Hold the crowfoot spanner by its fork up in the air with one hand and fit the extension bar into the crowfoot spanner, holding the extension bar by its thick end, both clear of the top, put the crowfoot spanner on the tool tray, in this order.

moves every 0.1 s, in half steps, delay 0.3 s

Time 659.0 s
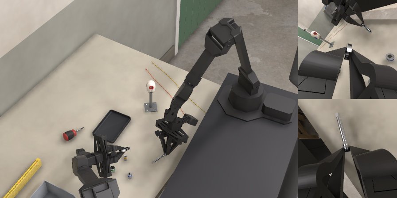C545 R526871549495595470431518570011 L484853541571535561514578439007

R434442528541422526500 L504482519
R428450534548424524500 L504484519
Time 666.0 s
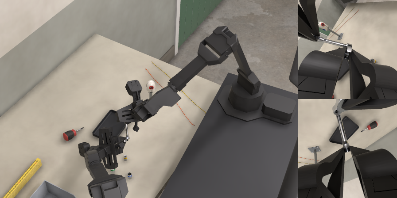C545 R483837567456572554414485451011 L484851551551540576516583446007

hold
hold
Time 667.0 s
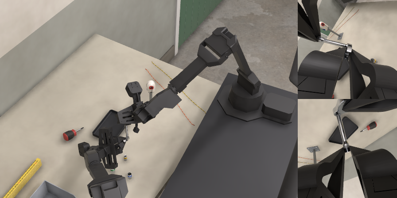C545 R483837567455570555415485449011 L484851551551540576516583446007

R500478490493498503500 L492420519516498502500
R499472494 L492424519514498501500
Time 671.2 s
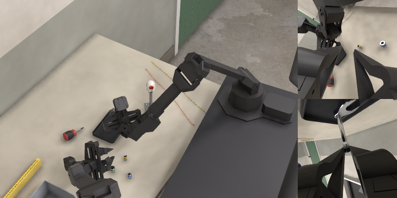C545 R469850591459523588410507456011 L474846532551539577516583447027

R491516496
R492518492499496504500
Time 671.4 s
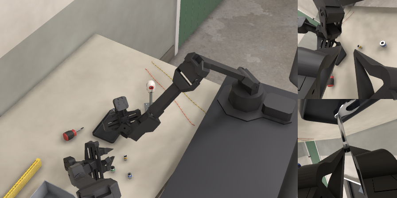C545 R469850591459523588410507456011 L474846532551539577516583447027

R490516491
R490514491
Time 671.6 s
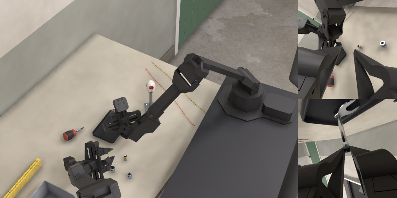C545 R469852591459523588410507456011 L474846532551539577516583447027

R492514492
R494518492497498503500
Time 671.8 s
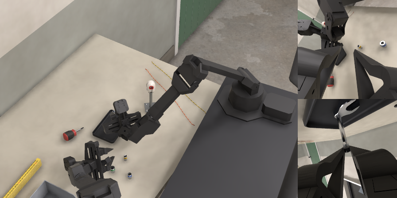C545 R469854591459523588410507456011 L474846532551539577516583447027

hold
R499520496
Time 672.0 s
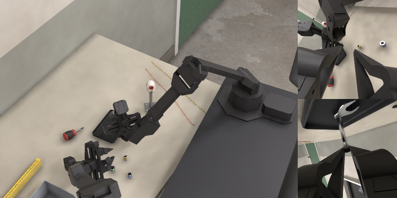C545 R468854591457521588411506455011 L474846532551539577516583447027

hold
hold
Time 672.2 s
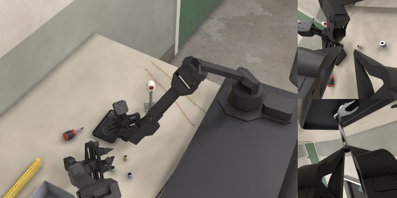C545 R468854590457521588411506455011 L474846532551539577516583447027

R499496498497500503500
R494476499499500506525
R494470499
hold
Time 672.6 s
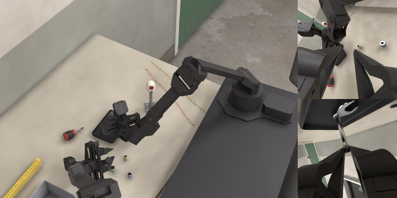C545 R468854590457521588411505455011 L474846532551539577516583447027

hold
hold
hold
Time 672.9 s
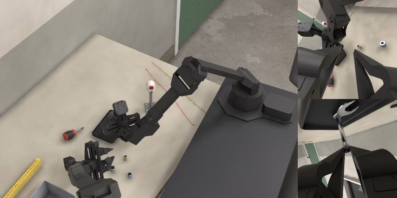C545 R468854590457521588411505455011 L474846532551539577516583447027

R495468497
R497454485496500507500
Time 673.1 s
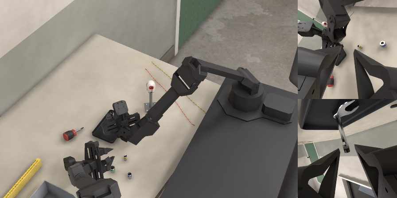C545 R468854590457521588411505455036 L474846532551539577516583447027

R503440470
R511428455
R517414444
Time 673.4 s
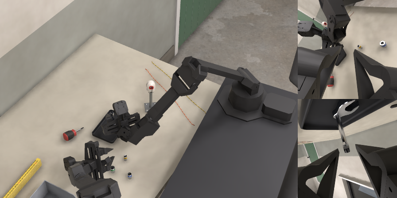C545 R468854590457521588411505455036 L474846532551539577516583447027

R519402445
R518398449495502511500
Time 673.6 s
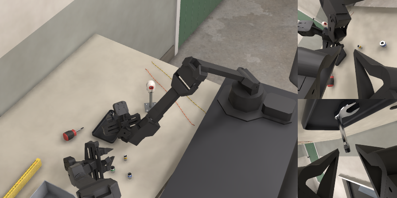C545 R469854589457521588411507455036 L474846532551539577516583447027

R516398459
R512406468
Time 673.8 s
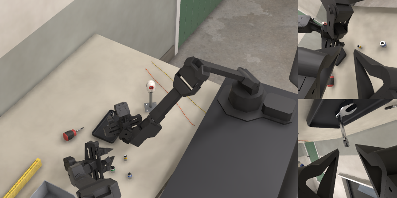C545 R471850584457521588411506455036 L474846532551539577516583447027

R506418477
hold
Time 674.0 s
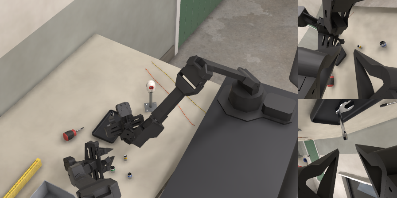C545 R472847582457521588411506455036 L474846532551539577516583447027

hold
R497450493
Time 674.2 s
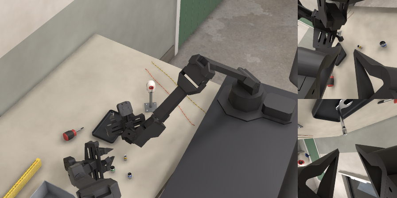C545 R473844580457521588411506455036 L474846532551539577516583447027

hold
hold
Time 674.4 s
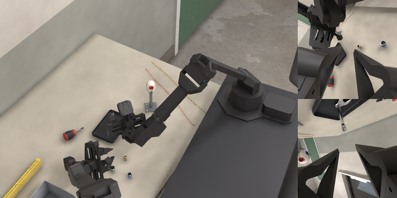C545 R474842579457521588411506455036 L474846532551539577516583447027

R495452495496500509500
hold
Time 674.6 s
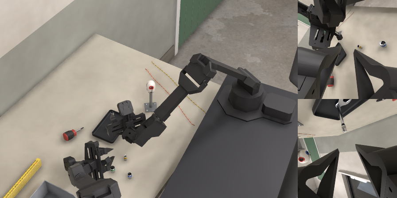C545 R474842579457521588411506455036 L474846532551539577516583447027

hold
hold
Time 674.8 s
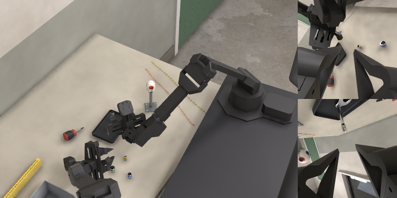C545 R474842579457521588411506455036 L474846532551539577516583447027

hold
R495452495
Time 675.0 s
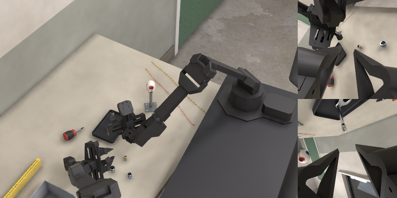C545 R474842579457521588411506455036 L474846532551539577516583447027

hold
hold
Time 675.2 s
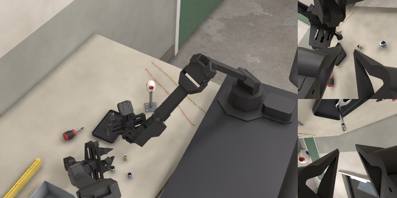C545 R474842579457521588411506455036 L474846532551539577516583447027

done
